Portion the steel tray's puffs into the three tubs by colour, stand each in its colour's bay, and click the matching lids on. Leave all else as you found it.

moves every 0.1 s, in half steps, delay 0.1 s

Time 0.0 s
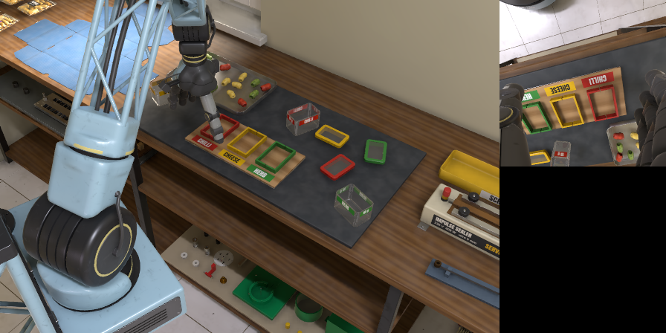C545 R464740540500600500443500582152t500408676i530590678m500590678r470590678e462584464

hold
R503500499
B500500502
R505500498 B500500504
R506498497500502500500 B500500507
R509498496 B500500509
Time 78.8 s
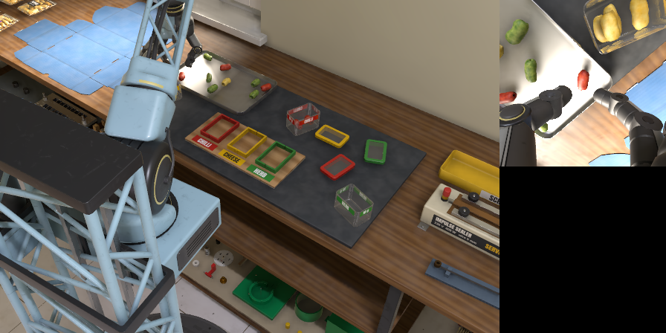C545 R441760633502600500400502495028t500473676i530625657m500525678r470624657e463626540

R502534496
R502546496
R501546498
R500534500
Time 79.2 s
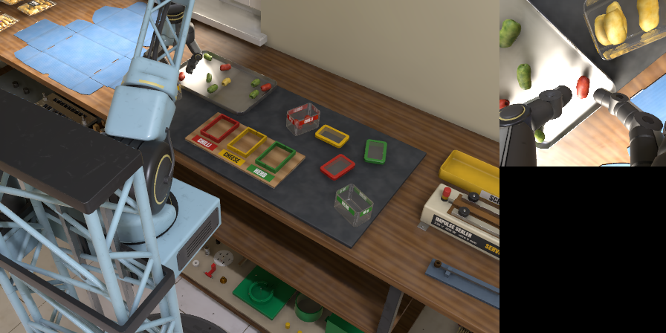C545 R441767632502600500400502495028t500473676i530625657m500525678r470624657e463629542

R500522500
hold
hold
Rm500500501
hold
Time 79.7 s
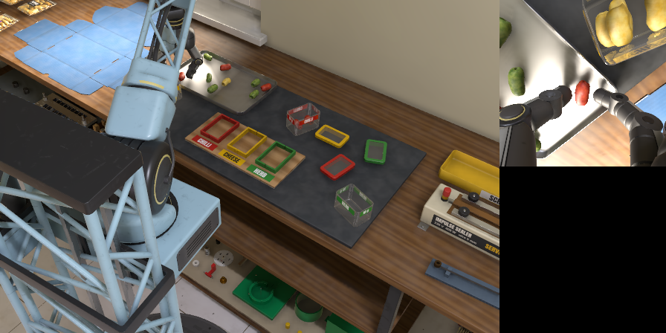C545 R441770632502600500400502495028t500473676i530625657m500524678r470624657e463632543

Rt500501500
Rt500505500m500496500
hold
Rt500505500m500496500
Rt500505500m500496500
Rt500505500m500496500
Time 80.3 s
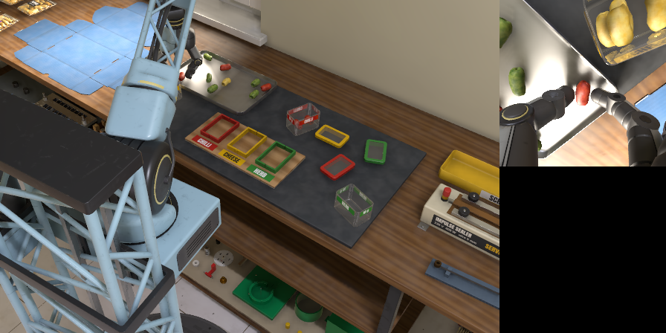C545 R441770632502600500400502495020t500478676i530625657m500521678r470624657e463632543

Rt500505500
Rt500502500m500500501
Ri500498502m500498499r500498502
Ri500495504r500496503
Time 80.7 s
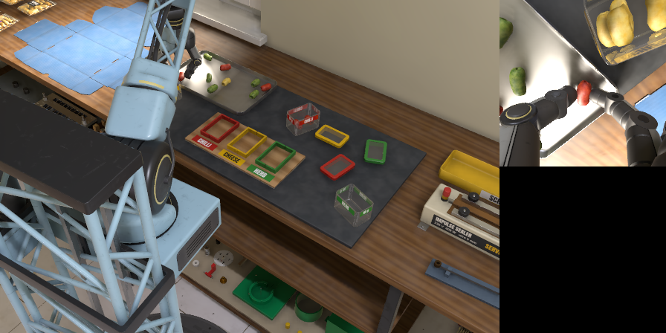C545 R441770632502600500400502495016t500480676i530625657m500519678r470624657e463632543

Rt500502499i500494505m500497499
R498498499i500495504r500497502
R498490499i500496503r500497503
R500470500
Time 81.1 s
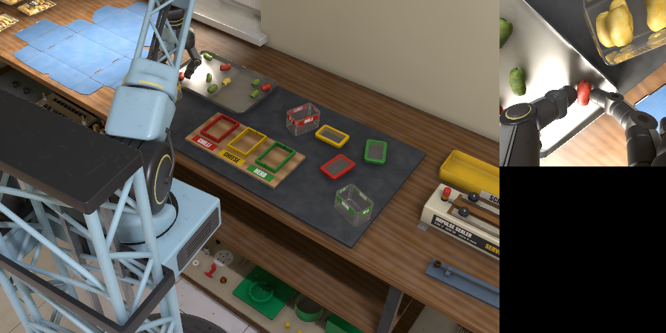C545 R441770632502600500400502495015t500480676i530619662m500519678r470620661e463632543

R504450497500498500500
R510430494500496500500i500499501r500500499
R523418487500494500500
R552426466499490502500
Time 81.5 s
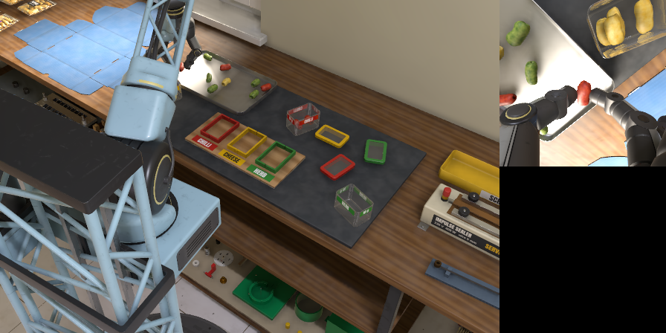C545 R442759632502600500400502493015t500481676i530617663m500519678r470617663e464626540

R583446447499488502500
R603472435499488502500
R606490432499488502500
R607500430499488502500
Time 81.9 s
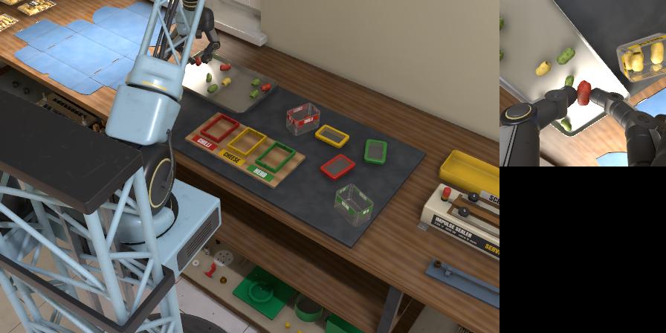C545 R460749621501600501401502485015t500481676i530616663m500519678r470614666e474613530

R609500431499486502500
R609500431499486502500
R609500431499486502500
R607500430499486502500
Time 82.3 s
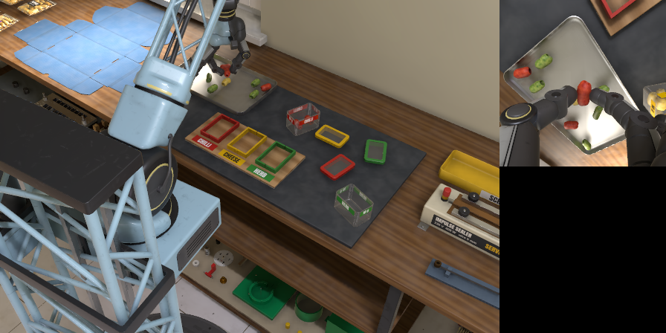C545 R483749606500600501403500475015t500481676i530616664m500519678r470614666e489607519

R607500430497486501500
R609500431497486501500
R609500431499486502500
R609500431499486502500
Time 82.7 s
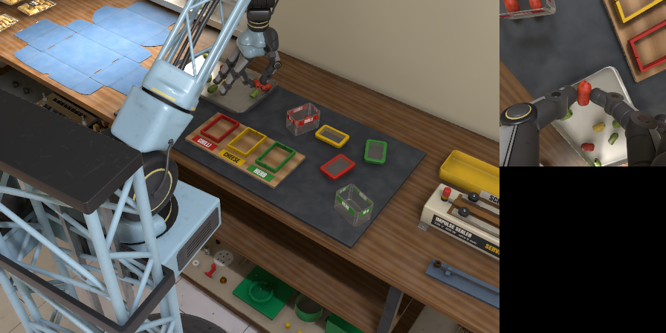C545 R505749592499600500406499465015t500481676i530616664m500519678r470614666e502604507

R606500432499486502500
R597506436497488501500
R586512444498488499500
R566522458500490500500
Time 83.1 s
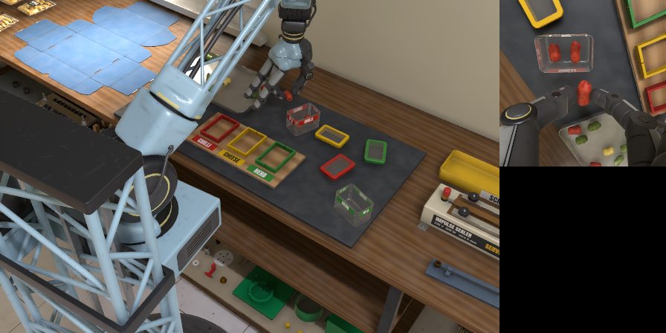C545 R527750578498600499410498456015t500481676i530616664m500519678r470614666e514604495

R546532473500492500500
R525530486500494500500
R510522494500496500500
R501512498
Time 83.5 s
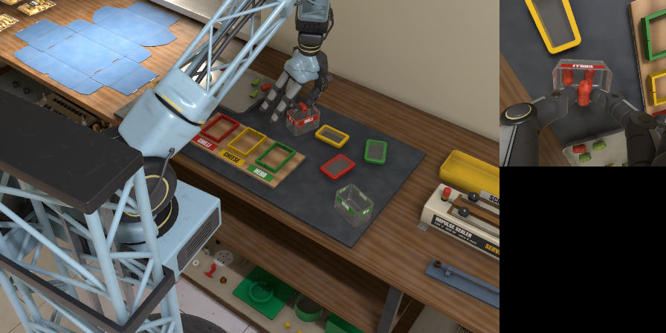C545 R535756574498600499413498450015t500481676i530616664m500519678r470614666e521607491

hold
hold
hold
Rt500501500r500505496
Rm500499500r500502499
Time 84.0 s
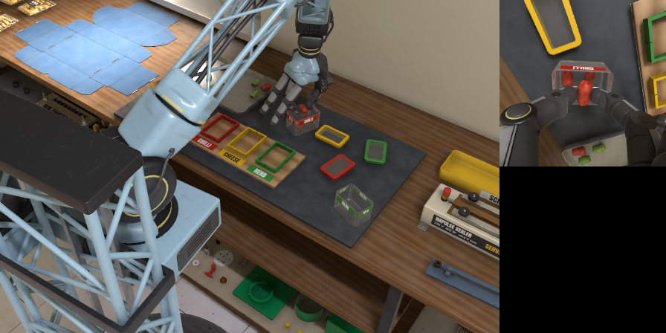C545 R536757573498600499413498450015t500481676i530616664m500519678r470614666e522608492

Rt500499500m500501500r500501500
hold
Rt500499500m500501500r500499501
Rt500498500m500501500
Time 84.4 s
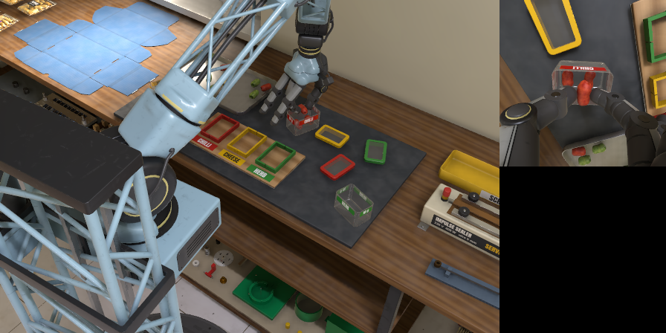C545 R536757573498600499413498450017t500480676i530616664m500520678r470615665e522608492

Rt500496500m500503500
Rt500495500i500502499m500504500r500503498
Ri500505496r500506495
Rt500497500i500506495r500507494
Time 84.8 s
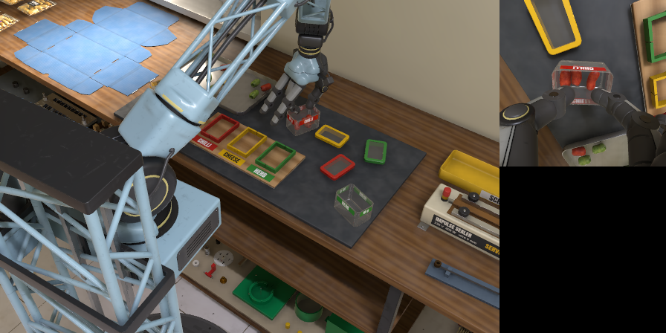C545 R536757573498600499413498450022t500477676i530617663m500522678r470615666e522608492

R498496499i500505496
R495482504t500497500i500504497m500502500r500508493
R486466513498502499500i500502498m500502500r500508493
R467464532498518499500r500505496
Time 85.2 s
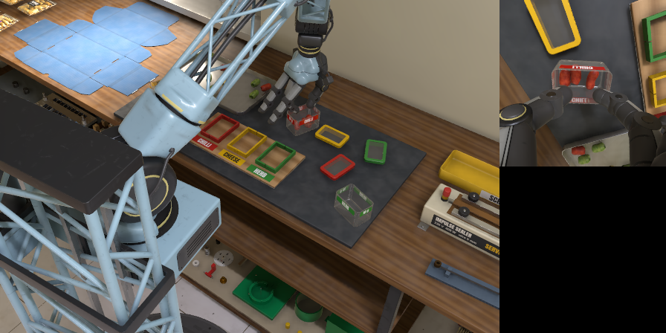C545 R535755574498600499413498450027t500474676i530624658m500524678r470618662e521607492

R448472551501536498500i500501499r500504496
R430484572501552498500i500504496r500502498
R417492583499560497500
R412500589499566497500i500504496
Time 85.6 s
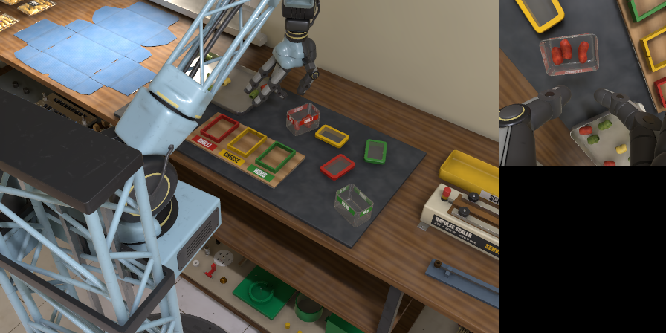C545 R525749583499600500404499472031t500472676i530622660m500526678r470624658e513604498

R413502587499568497500i500504496
R418508581500568496500i500503497
R427518574500568496500
R444534554501564498500
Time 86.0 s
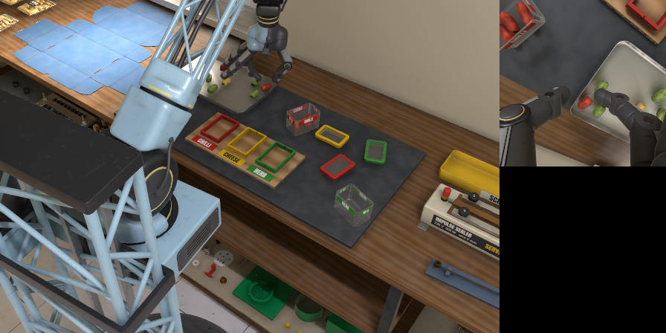C545 R508750601500600499402501520031t500472676i530622660m500526678r470625657e497607514

R464544533501558498500i500503497
R484540517501546498500
R492530507501532498500
R500514500501516498500i500503497
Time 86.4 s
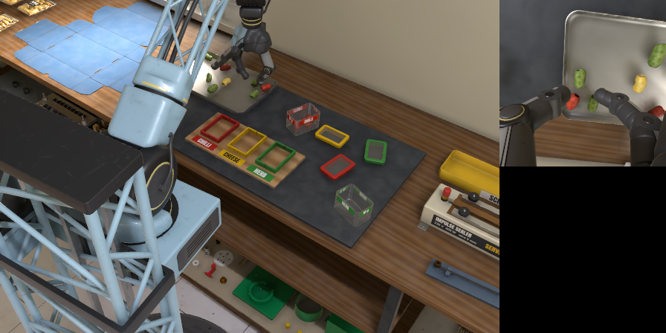C545 R499758610501600498419502559031t500472676i530621660m500526678r470625657e487613525

hold
R500500500500500500500
Ri500503497
R500502500
R500508500i500503497
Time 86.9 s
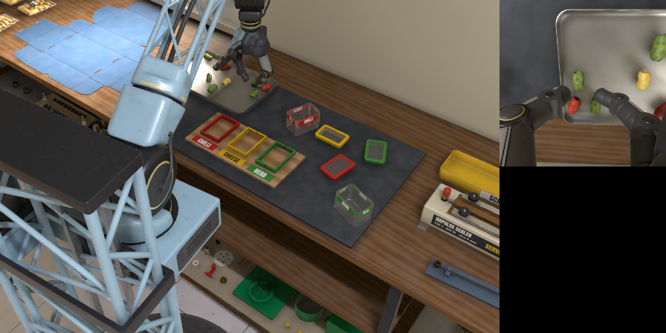C545 R499760610502600498424503565031t500472676i530620662m500526678r470625657e485614526

R501518498i500503497
R501526498i500503497
R501528498i500503497
R500522500
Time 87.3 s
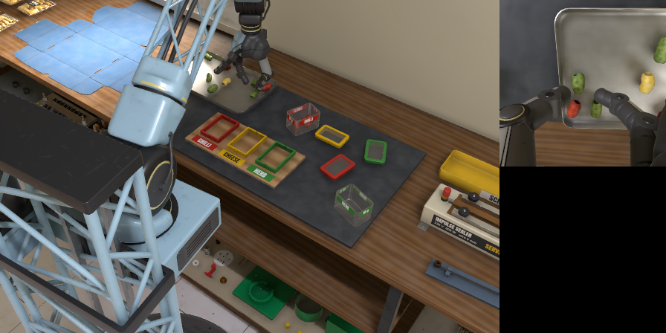C545 R499763610502600498424502564031t500472676i530617664m500526678r470625657e486616527

R500514500i500505496
R498512499
R497512501
R495514504i500505496
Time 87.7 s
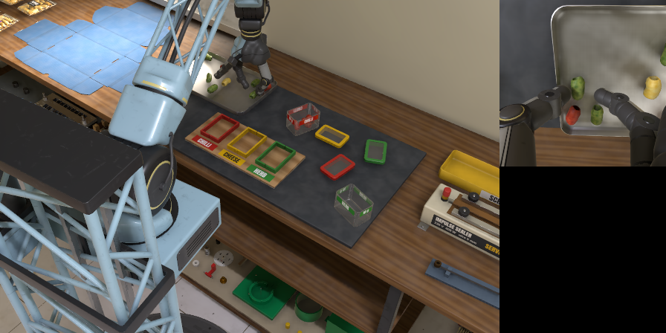C545 R499767610502600498423502564031t500472676i530618663m500526678r470625657e486618528

R494514508i500505496
R492512507
R493508505
R496506503i500502498
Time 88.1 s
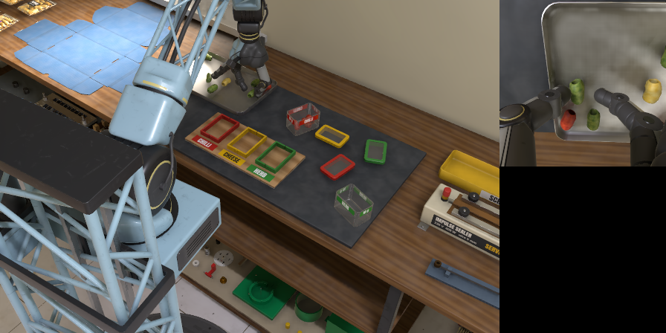C545 R497770611502600498424502564031t500472676i530623658m500526678r470625657e486620530

R497506501
R500506500
Rm500501501
Rm500502501
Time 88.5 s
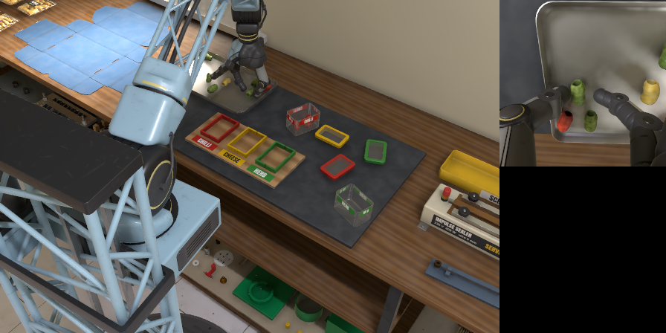C545 R497770612502600499424502564030t500472676i530623659m500525677r470625657e485621531

hold
hold
R501504498m500503502
Rt500502500i500502498m500501501
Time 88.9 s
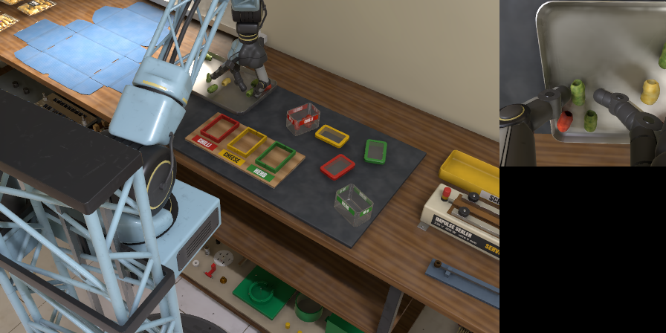C545 R497770612502600499423502564030t500472676i530623659m500525677r470625657e485621531

Rt500505500m500497501
Rm500496501
R501504498t500505500
Rt500505500m500495500
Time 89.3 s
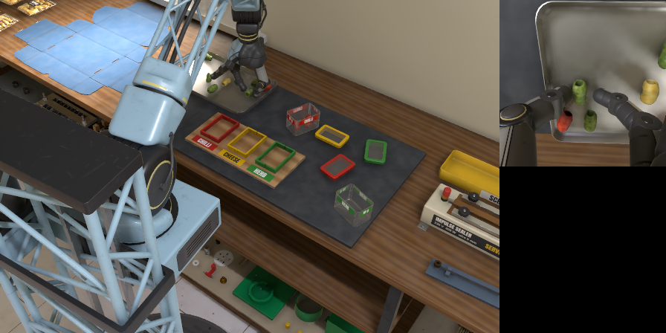C545 R496770612502600499423502564025t500475676i530622659m500524678r470625657e485621531

Rt500505500m500495500
Rt500505500m500495500
Rt500505500m500495500
Rt500502499i500502498m500497499r500498501
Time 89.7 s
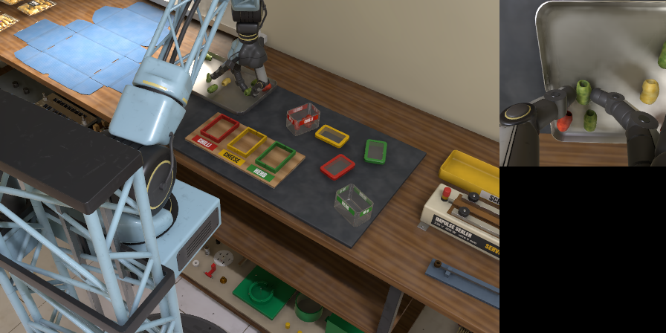C545 R496770612502600499423502564017t500480676i530622659m500520678r470625657e485621531

Rt500501499i500500499r500496504
R502504496i500499501r500495505
R501498498r500495504
R501490498i500501499r500498501
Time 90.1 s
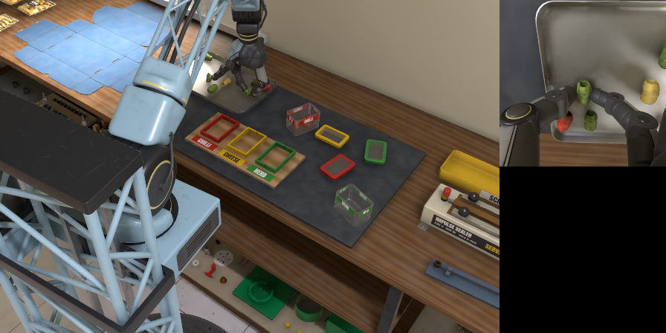C545 R497770612502600499424502564016t500480676i530619662m500519678r470621660e485621531

R500470500r500499500
R501450498r500498501
R506428489500502500500i500499501
R514418474499504502500i500497502
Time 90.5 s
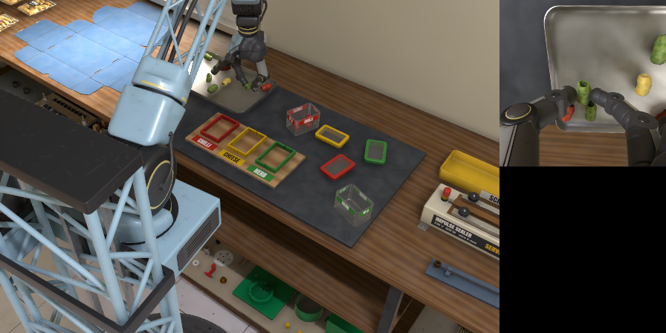C545 R497763611502600499424502564016t500480676i530620661m500519678r470618662e485617529

R531426442501506503500
R548448410i500499500
R558474391500506500500i500499501
R561490385500506500500
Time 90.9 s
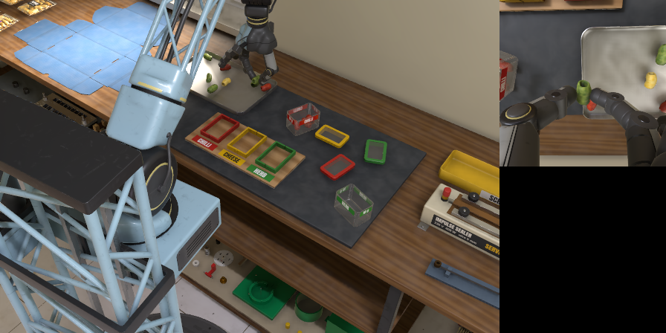C545 R504750597501600499426501567016t500480676i530617663m500519678r470617663e487604517

R561500385499508502500
R564500384499508502500
R564500384499506502500
R562500384499506502500
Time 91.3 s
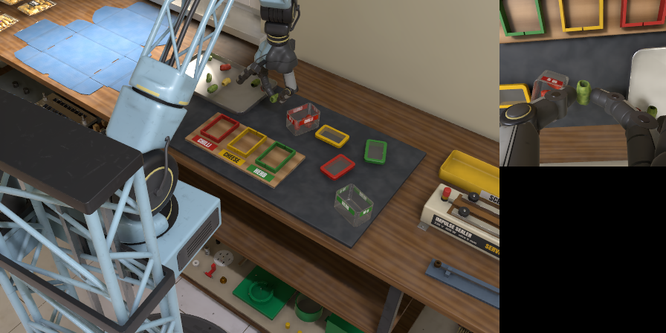C545 R517749573501600500429500571016t500480676i530616664m500519678r470617663e493594503

R562500384499508502500
R562498384500508500500
R561500385500508500500
R561498385500508500500
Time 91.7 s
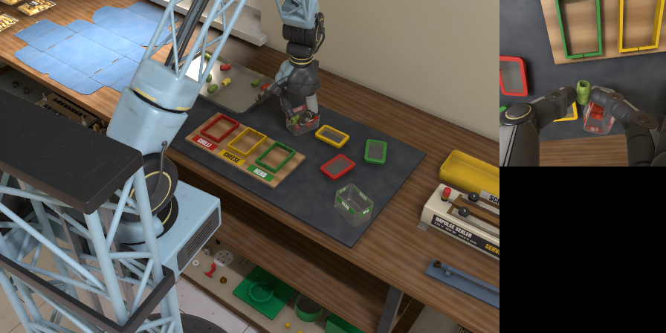C545 R531749549500600501433500574016t500480676i530616664m500519678r470617663e500588489

R562500384499508502500
R560500383499508502500
R562500384499508502500
R561500385500506500500
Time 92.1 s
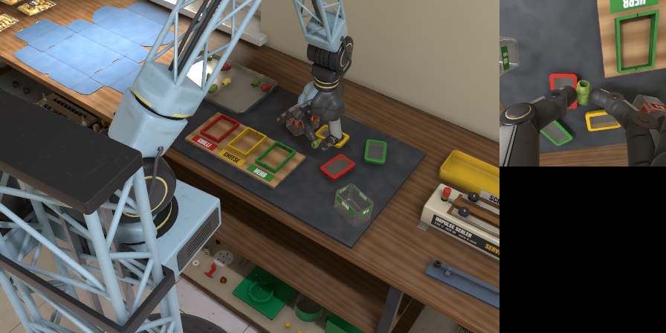C545 R544749525499600501437499578016t500480676i530616664m500519678r470617663e506585474

R562500384500506500500
R561500385500506500500
R556500394500506500500
R551502405500506500500
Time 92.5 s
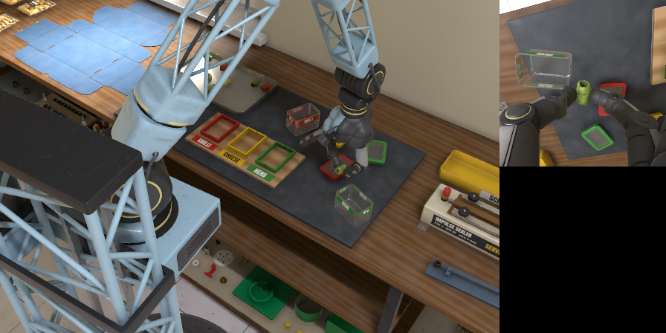C545 R557749501499600502441498581016t500480676i530616664m500519678r470617663e511583459

R541506422500506500500
R532510440
R520512463498504499500
R510512481
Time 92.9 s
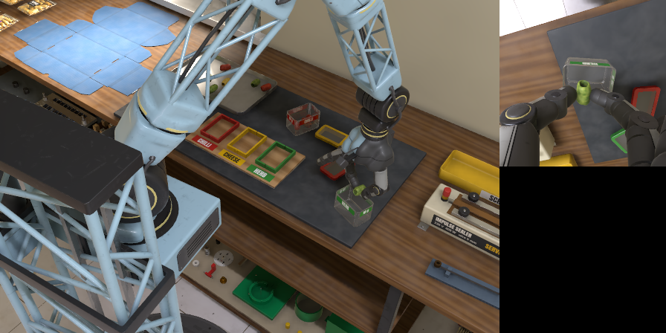C545 R565751486499600502444497582016t500480676i530616664m500519678r470617663e516584449

R504508493
R501502498500500500500
R498498499
hold
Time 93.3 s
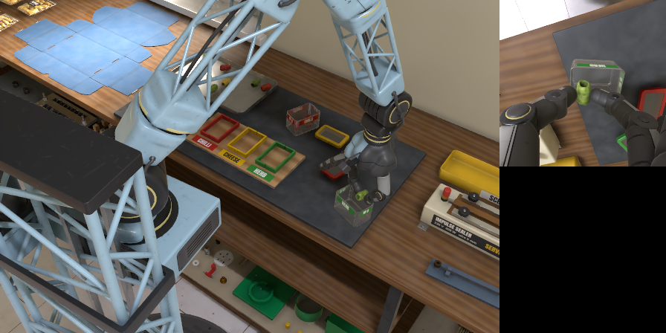C545 R566752484499600502444498583016t500480676i530616664m500519678r470617663e517585448

R500502500
R499508502
R499514502
R499514502
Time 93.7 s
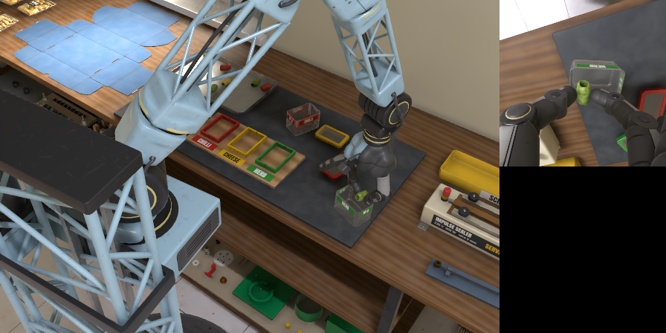C545 R566753484499600502444498583016t500480676i530616664m500519678r470617663e518585449

R501512503i500501499m500498500
Rt500501500i500500499m500499500
R499502502t500499500i500500501m500501500
hold
